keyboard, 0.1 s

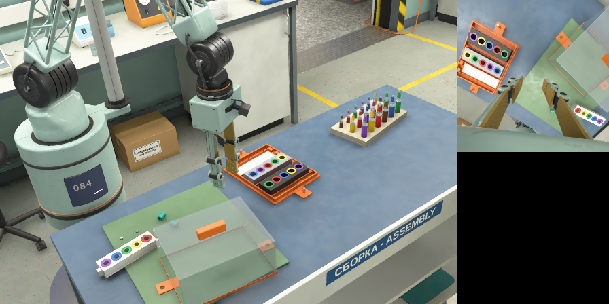R -80 792 1071, 1 100 0, -50 0 -87, 59. Base. Camera 930, -5 56 83, 100 9 0

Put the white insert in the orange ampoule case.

> a16 r2 s10 e7
